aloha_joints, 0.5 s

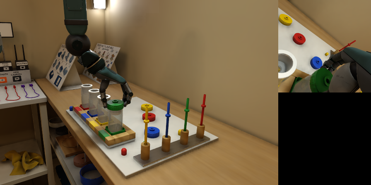R joints 22 48 132 -37 -5, 466 -148 152, -1 -5 -100, 95 -30 1, 50, tips 7 14 124, 23 77 126, 5 80 124. Torso joints 829. Base. Camera 137 -797 418, 53 80 -30, 84 -55 2
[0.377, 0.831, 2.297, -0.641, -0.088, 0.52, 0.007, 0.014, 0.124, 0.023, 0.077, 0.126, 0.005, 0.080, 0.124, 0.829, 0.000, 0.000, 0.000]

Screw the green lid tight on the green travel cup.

[0.397, 0.838, 2.301, -0.646, 0.131, 0.36, 0.029, 0.057, 0.110, 0.020, 0.050, 0.118, 0.004, 0.064, 0.121, 0.829, 0.000, 0.000, 0.000]
